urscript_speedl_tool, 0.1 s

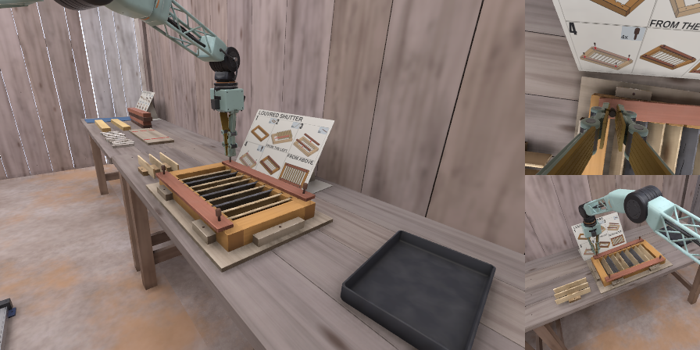R -125 278 1051, 4 100 3, 61 0 -79, 13. Camera 388, 1 34 94, 100 -3 0

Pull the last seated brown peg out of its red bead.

speedl(in_tool([0.008, 0.002, 0.011, 0.00, 0.00, 0.00]), a=5)
rq_move(255)
